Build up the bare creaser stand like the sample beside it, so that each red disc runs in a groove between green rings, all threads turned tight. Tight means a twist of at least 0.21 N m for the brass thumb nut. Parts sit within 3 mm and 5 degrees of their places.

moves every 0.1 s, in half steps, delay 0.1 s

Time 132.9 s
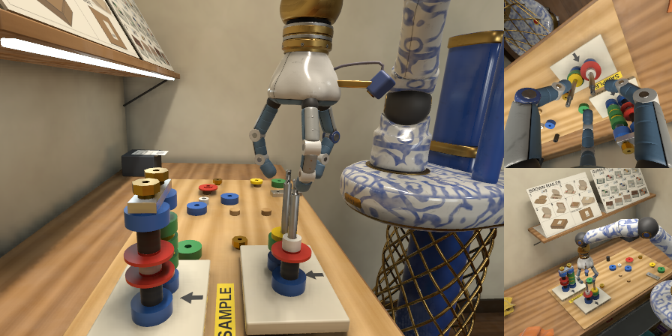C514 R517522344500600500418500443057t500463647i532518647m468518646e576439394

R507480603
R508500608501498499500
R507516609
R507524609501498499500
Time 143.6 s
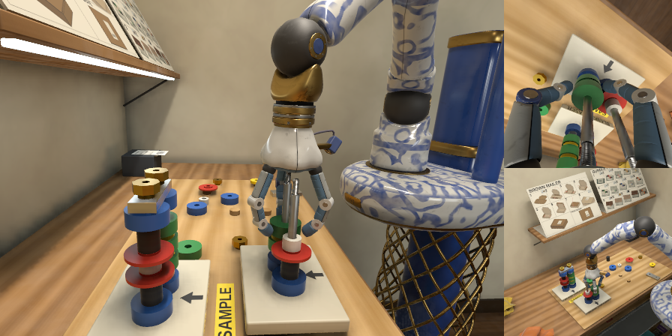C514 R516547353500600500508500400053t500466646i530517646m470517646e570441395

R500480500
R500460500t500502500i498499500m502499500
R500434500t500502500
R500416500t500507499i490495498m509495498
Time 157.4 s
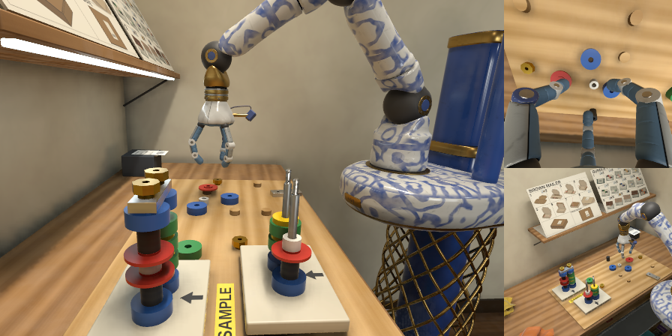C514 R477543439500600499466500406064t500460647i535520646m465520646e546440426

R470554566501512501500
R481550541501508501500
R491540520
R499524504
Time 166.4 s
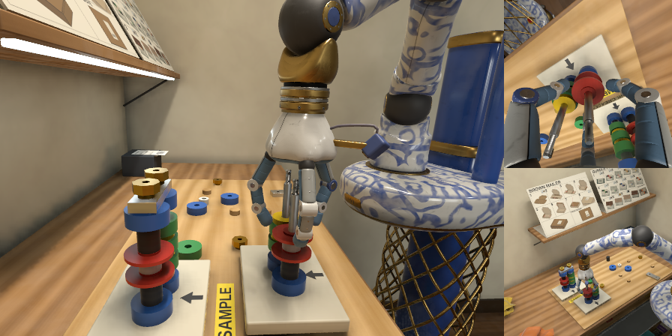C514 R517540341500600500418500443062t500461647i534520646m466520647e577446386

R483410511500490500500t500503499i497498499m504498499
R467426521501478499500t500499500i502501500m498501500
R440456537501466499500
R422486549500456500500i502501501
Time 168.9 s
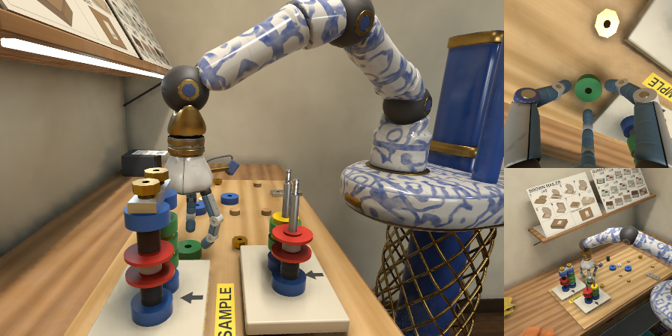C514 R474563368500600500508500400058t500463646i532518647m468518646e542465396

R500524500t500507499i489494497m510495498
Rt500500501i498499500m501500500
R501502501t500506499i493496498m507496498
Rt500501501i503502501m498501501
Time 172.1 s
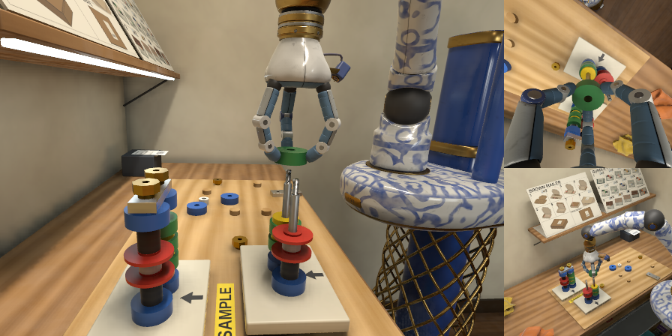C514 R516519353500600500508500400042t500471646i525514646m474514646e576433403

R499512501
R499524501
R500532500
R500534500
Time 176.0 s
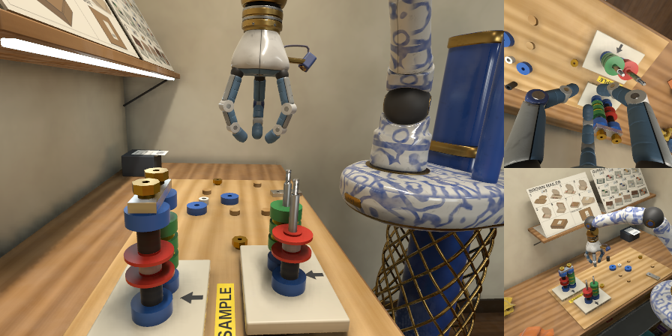C514 R501515367500600500496500400029t500477645i519511645m480512645e571433406

R430538572500514500500t500497502i504502502m497502502e456522498
R428540572500514500500m497502502
R428542572501514501500
R429542573501514501500
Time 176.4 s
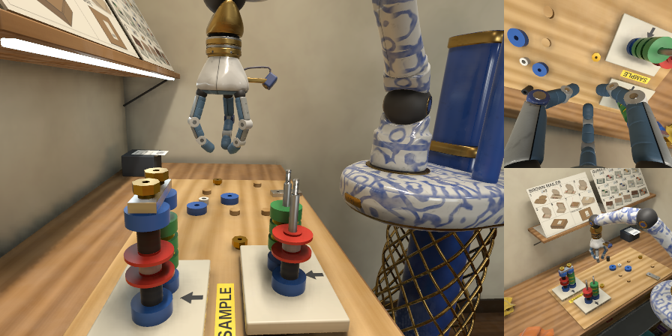C514 R486523382500600500485500401032t500475647i521512646m479512646e561437407

R432540570500514500500
R432540570500514500500
R432542570500514503500
R432542570500512503500
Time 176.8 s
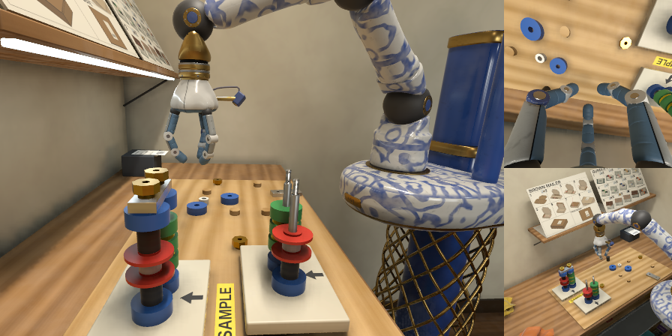C514 R471532397501600500475500403034t500475647i522512646m478513647e549445410

R430540572501514501500
R429542570500514500500e441560525
R432544570500514503500e443562528
R439542563499512510500
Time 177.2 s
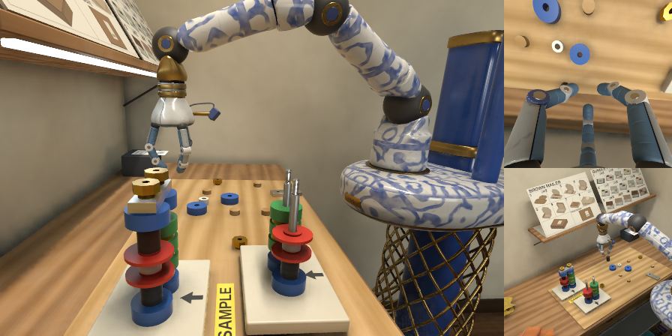C514 R456541412501600500465500406034t500475647i522512647m478513647e536456415

R449538556499510518500
R457538545499510518500
R469540534499508516500
R480540520499506510500
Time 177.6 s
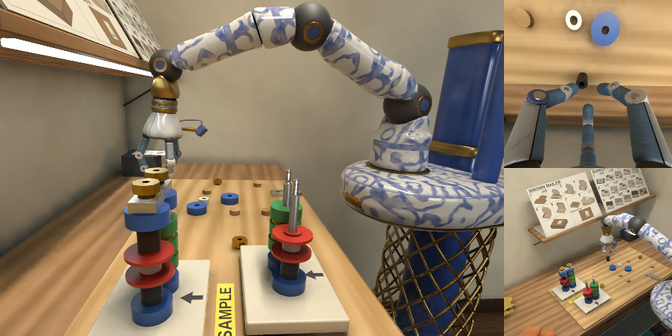C514 R445550424491600499458496409034t500475647i522512647m478513647e529464421

R490536510500504503500
R496526504
R499514501
R501504499500500500500
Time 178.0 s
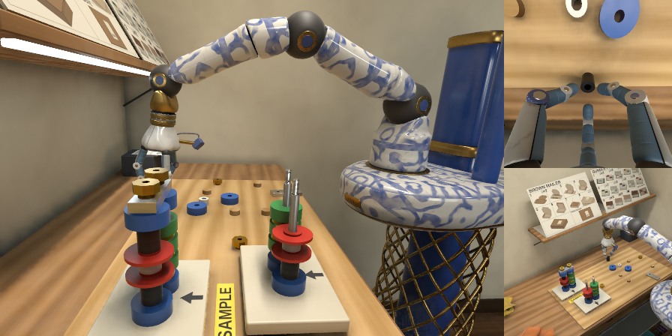C514 R443557426489599499456495410034t500475647i522512647m478513647e527468422

hold
hold
hold
R501508501500500497500
R500518503500500492500
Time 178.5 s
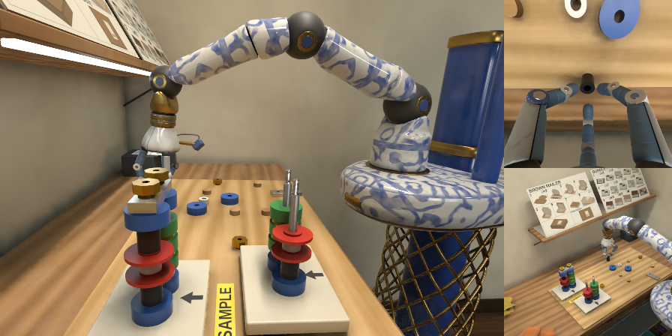C514 R443557426489599499456495410034t500475647i522512647m478513647e526468422

R499526501501500487500
R499528501501500487500t500502500i498499500m502499500
R500526500500500489500t500505498i495498498m504497498
R500520500t500502500i498499500m502499500
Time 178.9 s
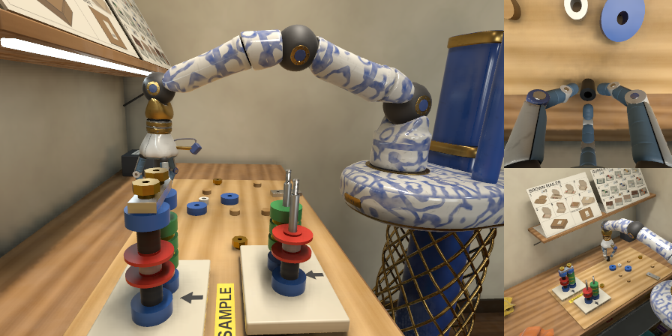C514 R443562426497600500456499410034t500475647i522512647m478513647e523475424

R500510500500500497500
R500502500
hold
Rt500503500i498499500m502499500
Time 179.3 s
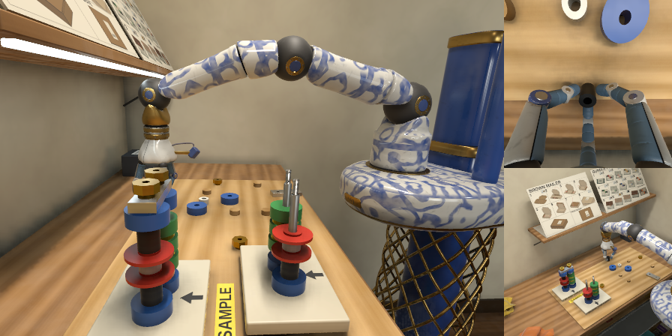C514 R443565426500600500456500410029t500477647i520511646m480512646e521480425

Rt500506500i496498500m504497500
hold
Rt500506500i496497500m504497500
Rt500504498i496497498m504498498
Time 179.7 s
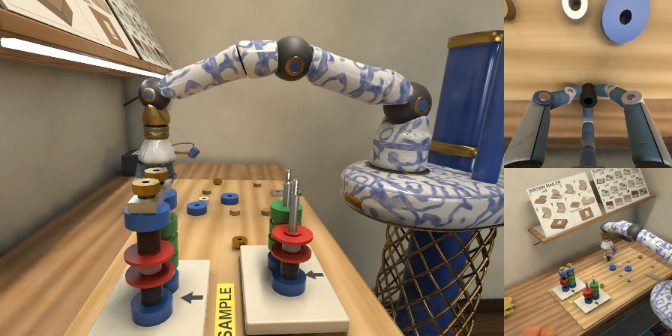C514 R443565426500600500456500410024t500481647i518511647m483510647e521480425

Rt500510495i488493494m512493494
Rt500515492i481489489m519489489
Rt500516491i480488487m520488487
Rm520489488
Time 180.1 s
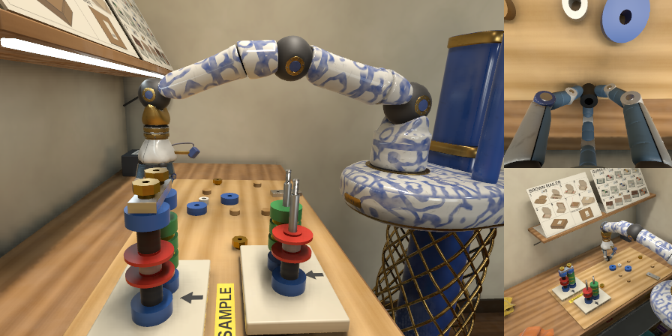C514 R443565426500600500456500410020t500483646i516510647m484509646e521480425

Rt500515493
Ri480488488m520491489
hold
hold
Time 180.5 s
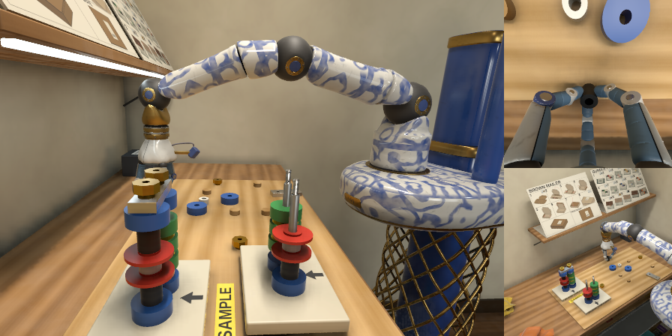C514 R443565426500600500456500410020t500483646i516510646m484508646e521480425

R500482500499500507500
R503464497499500513500
R517460483499502510500
R530464468501506501500
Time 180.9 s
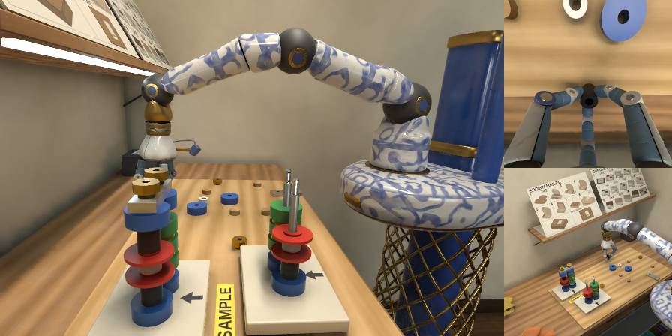C514 R443561426495600499456497410020t500484646i516510646m484508646e523474424

R543464449501508493500e528466461
R553460437500510489500e533468456
R560456430500512492500m520492489
R564454428501514496500
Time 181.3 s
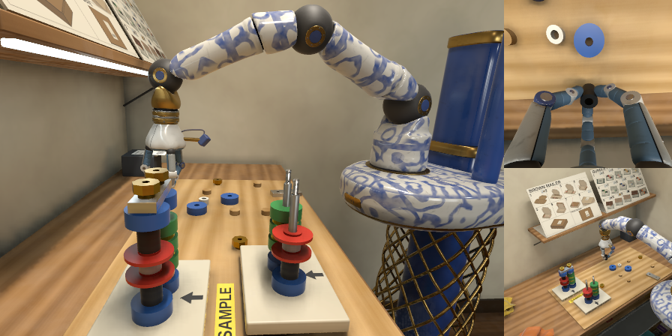C514 R452554416498600500451499413020t500484646i516510646m484508646e530465416

R565452427500514497500
R565452424500512497500
R564452425499512499500
R564452425500514500500
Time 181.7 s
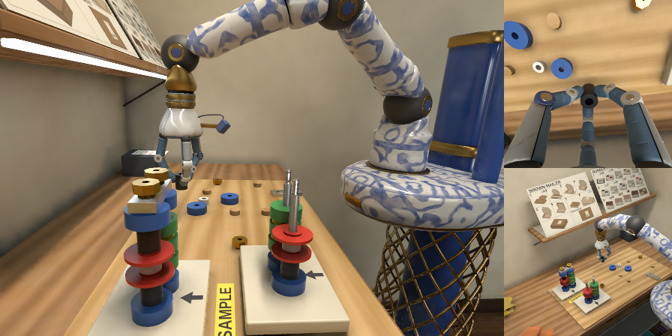C514 R465544400499600500443500418020t500484646i516509646m484509646e542454408

R563452427501514499500
R563452427500512497500e555472473
R564450428499512499500e558474476
R564448428500514500500e555474482
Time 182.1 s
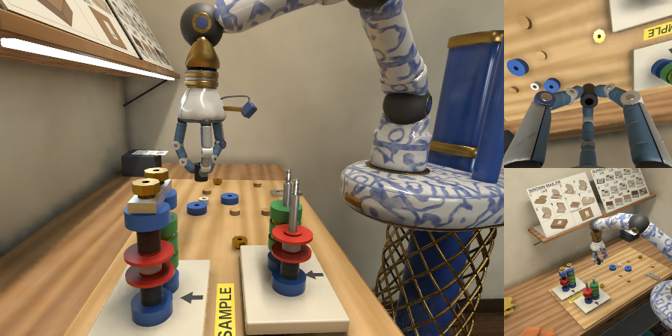C514 R479534385500600500435500424020t500484646i516509646m484509646e554446402

R564448428500514500500e551476486
R561448428499512499500e547482487
R563450427500512497500e544486487
R563452427501514499500e540490486
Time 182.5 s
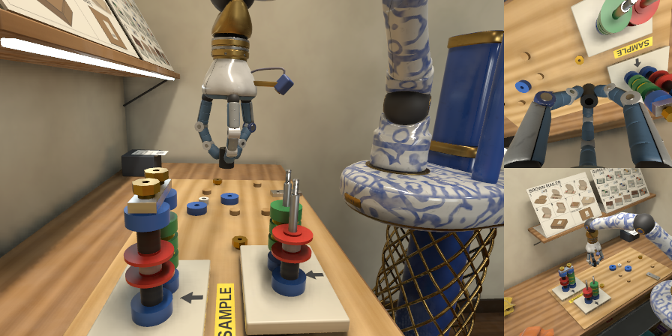C514 R493523369499600500428499430020t500484646i516509646m484509646e566440399

R564460425500514500500i480490489m521492489e538492485
R567468422499512499500e537498483
R564482425499512499500
R558496431500512500500
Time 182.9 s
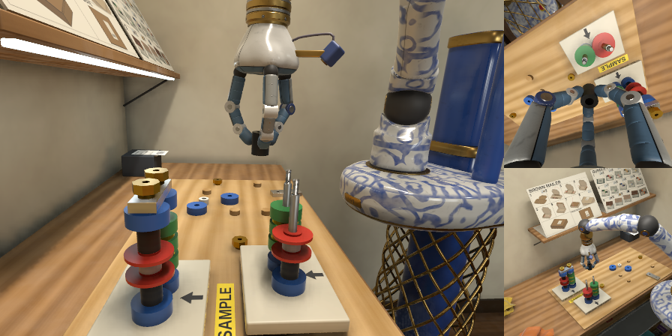C514 R507514353500600500422500438020t500484646i517510646m484510646e575439395

R545510446500508500500t500514493i479489488
R528518466499504499500
R513516484499502499500
R504510496
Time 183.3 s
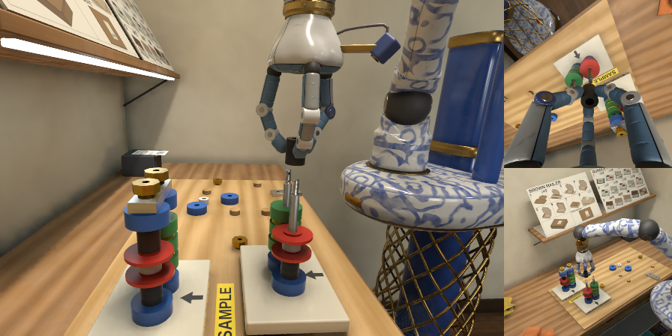C514 R516515342500600500418500443020t500484646i517510646m484510646e579440392

hold
hold
hold
R500512500
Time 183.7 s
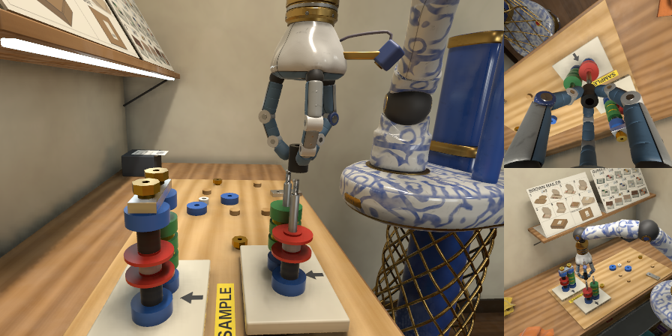C514 R517516341500600500418500443020t500484646i517510646m484510646e580440391

R500524500
R500532500
R501534501
R500538503
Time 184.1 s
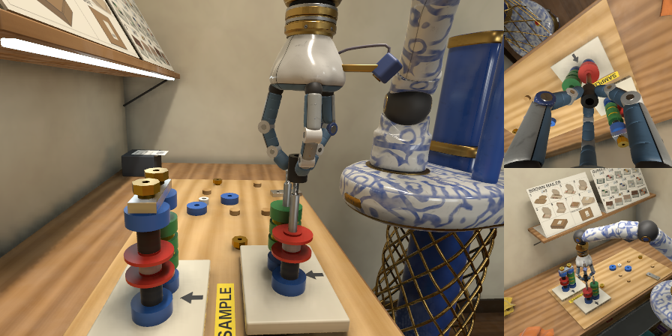C514 R517521341500600500418500443020t500484646i517510646m484510646e579441390

R499542501
R500550500
R500558500
R500548500e500516483
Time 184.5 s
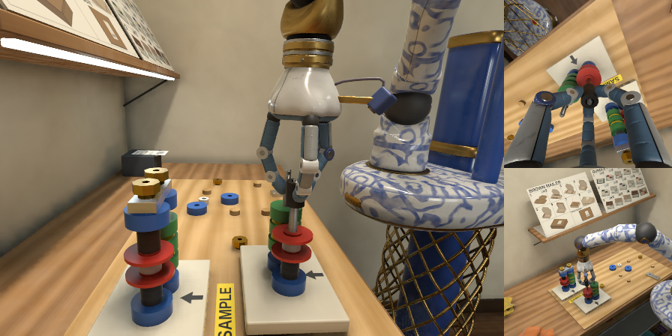C514 R517530341500600500418500443020t500484646i517510646m484510646e578443388

R501532501
R501514501
Rt500513493i478490487m521492488
hold
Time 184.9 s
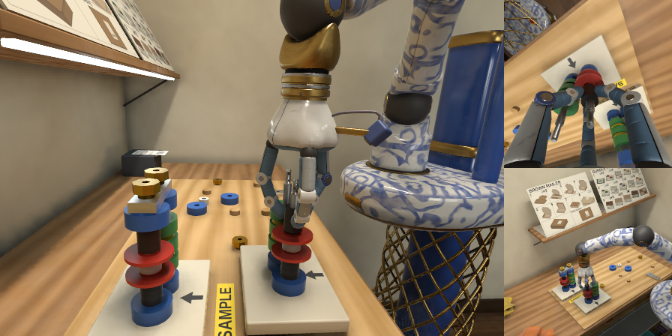C514 R517538341500600500418500443020t500484646i517510646m484510646e578446386

hold
Rt500506498i489494495m511495495
Rt500499500i500499500m500499500
Rt500499500i501500500m499500500
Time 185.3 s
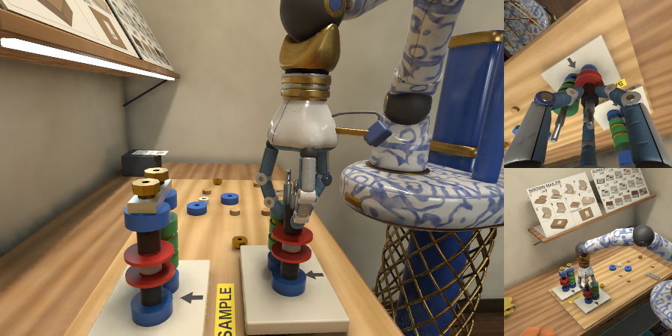C514 R517538341500600500418500443020t500484646i516511646m484510646e578446386

Rt500498500i501500500m499501500
Rt500498500i501500500m499501500
Rt500497500i502501500m498501500
Ri502501499m498501499
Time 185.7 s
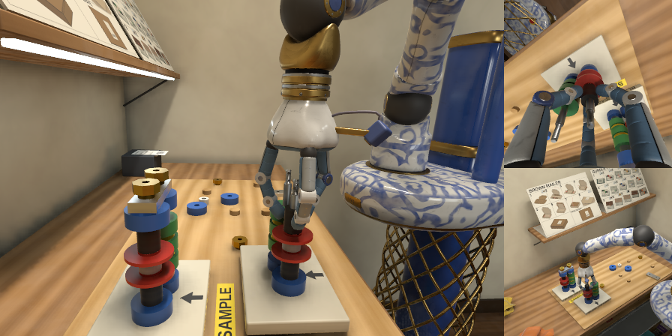C514 R517538341500600500418500443025t500482646i519512647m482511647e578446386

hold
Rt500498500i500499500
Rt500498500m500500501
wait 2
R500480500t500497500i502501500m498500500
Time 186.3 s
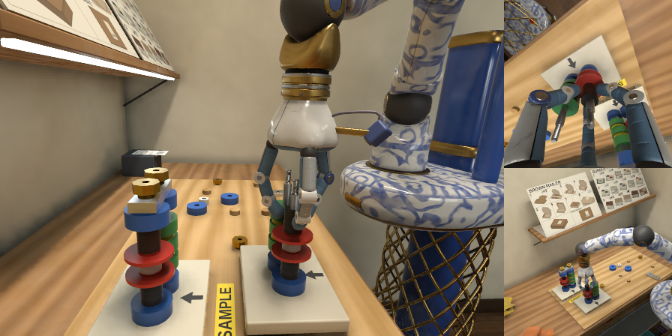C514 R517538341500600500418500443030t500478646i520512647m480512647e578446386

R500458500
R499430501500498500500
R497412506500496500500
R491410520500492500500
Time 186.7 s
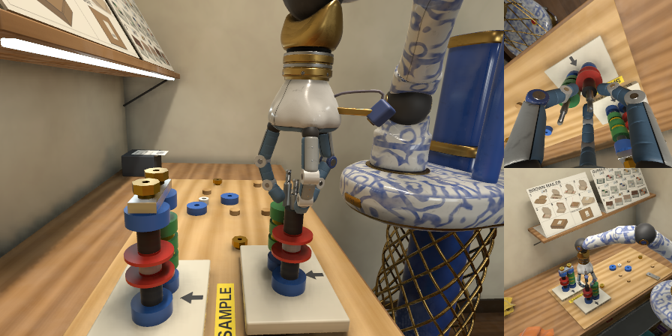C514 R517529341500600500418500443034t500475646i521512647m479512647e579443388

R481426538500486500500
R469460562500482500500
R457496582501482499500
R453520589501482499500e483490525
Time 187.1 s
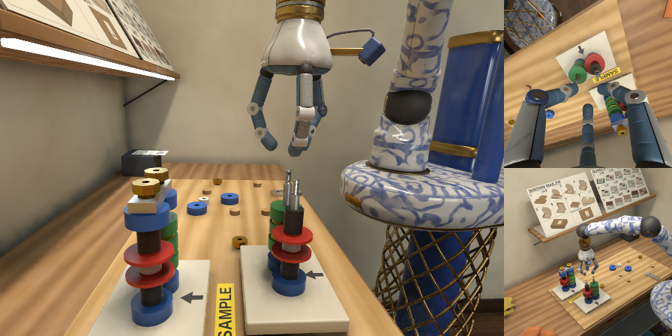C514 R513514349500600499424499435034t500475646i522513647m478512647e578437396

R452534593501482501500
R453540592501482501500
R453542592500482500500
R453542589501482499500
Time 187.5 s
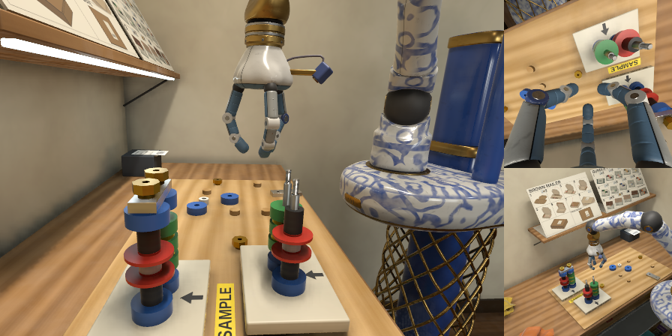C514 R503521368500600500433500426034t500475646i522513647m478512647e574435402

R454542590503482500500
R456542589501480501500
R454540590500482500500
R454538590500482500500e458514517
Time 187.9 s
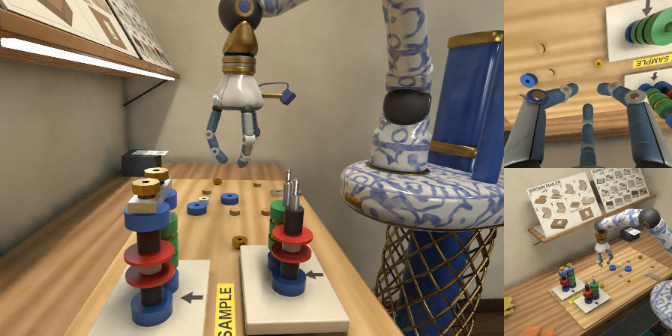C514 R493530387500600500444500417034t500475646i522513647m478512647e565436407

R454538590501482501500
R454538590501482501500
R454538593500482500500
R454538593500480500500
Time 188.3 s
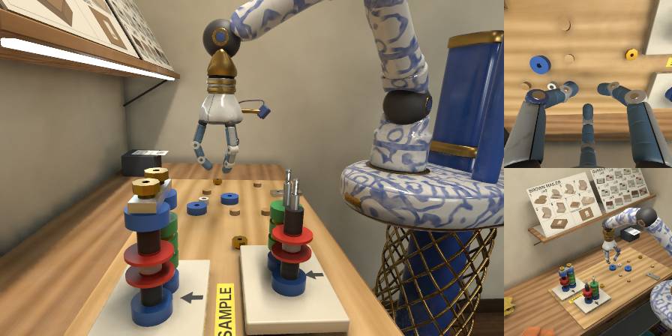C514 R483538406500600500456500410034t500475646i522513647m478512647e555439411

R456540589501480501500
R463548579500482503500
R469554568500484503500
R479552544500490500500e466530511
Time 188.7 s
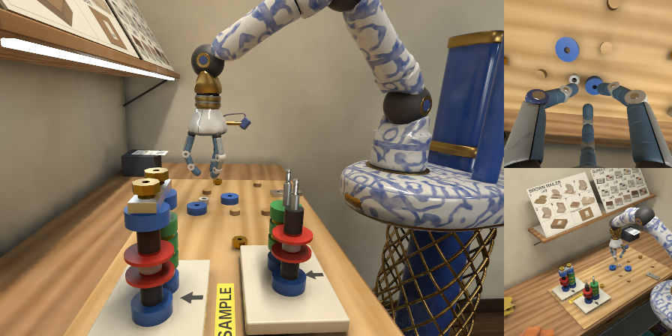C514 R474547425500600500469500405034t500475646i522513647m478512647e544445419

R491542520500494500500
R499526504
R501514501
R500506500
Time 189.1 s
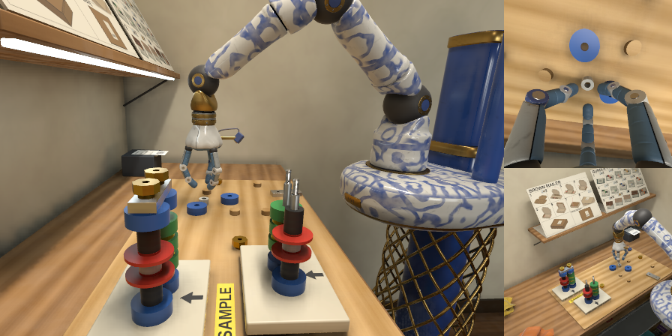C514 R471557431500600500474500403034t500475646i522513647m478512647e538450421

hold
hold
R499510501
R499522501
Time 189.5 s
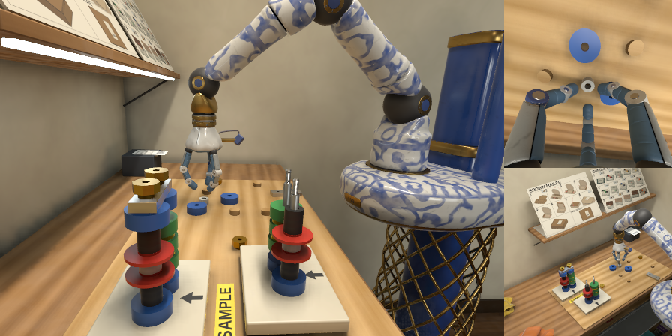C514 R471557431500600500474500403034t500475646i522513647m478512647e538450421

R499534501
R499540501t500502500i498499500m502499500
R499536501t500504499i495497498m505497498
R500522500t500502500i498499500m502499500
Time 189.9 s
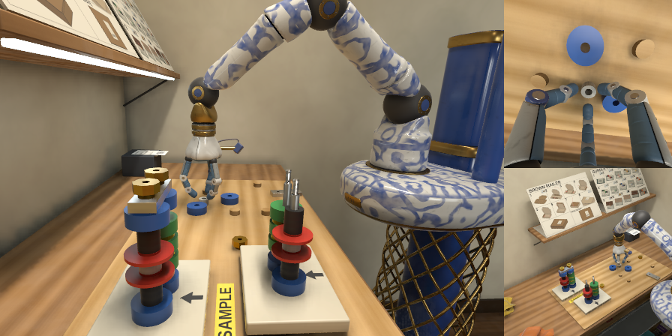C514 R471564431500600500474500403034t500475646i522512647m478512647e535453421

R500510500t500504499i495497498m506497498
R500502500t500500501i501501501m499501501
R500500500
Rt500501501i500500501m500500501
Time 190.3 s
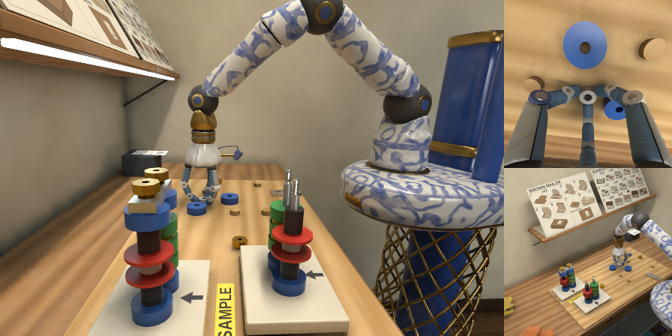C514 R471567431500600500474500403025t500479646i518510646m483510646e534455421

Rt500505500i496498500m504498500
Rt500506500
Rt500506500i496497500m504497500
Rt500504498i496497498m504497498
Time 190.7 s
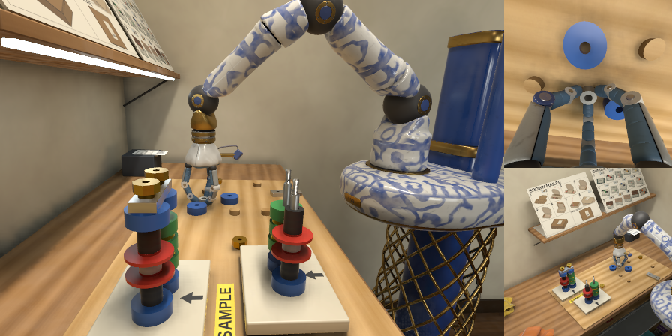C514 R471567431500600500474500403022t500481647i517510647m483510647e534455421

Rt500509495i488492493m512493493
Rt500515492i481488488m519489488
Rt500516492i480489488m520488488
hold
Rm519489489
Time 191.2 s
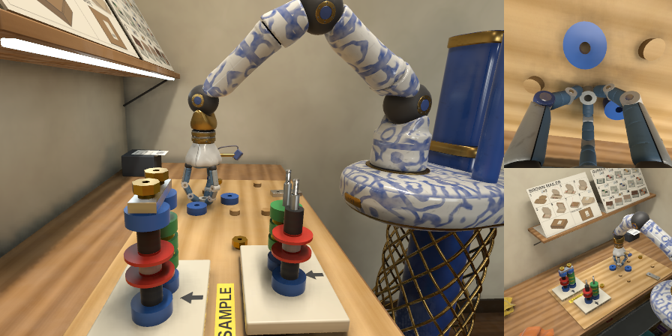C514 R471567431500600500474500403019t500482646i516509646m485509646e534455421

Ri481489489
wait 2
R500480500
R501458499
R509438486500498500500
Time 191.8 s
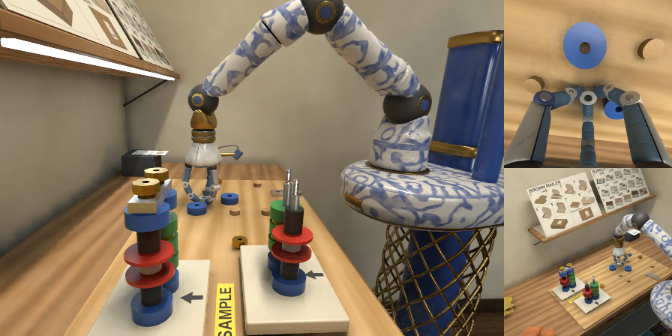C514 R471566431500600500474500403019t500483646i515509646m485509646e535454421

R519426468500494500500
R530428445500492500500e551456475
R540436429501490499500
R546444418501490499500
